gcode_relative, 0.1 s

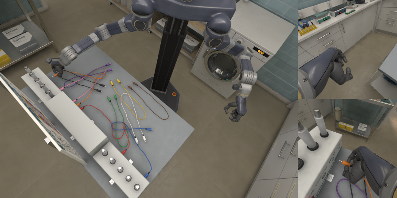R 401 -671 45, 43 -10 -90, -50 -86 -14, 2, tips 18 34 106, 18 58 108, 7 45 63, -10 43 56, -22 42 51. L 443 399 131, 24 -35 -91, -82 -57 0, 9, tips 17 -30 106, 18 -65 108, 7 -43 74, -10 -40 66, -21 -39 60. Base. Camera 920 -46 982, -48 -2 -88, -22 97 10

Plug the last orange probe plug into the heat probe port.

T1 G91 G1 X3.7 Y-1.7 Z0.1 A1.2 B2.8 C0.5 S0.0
T2 G91 G1 X0.0 Y0.0 Z0.0 A0.0 B0.0 C0.0 S9.5
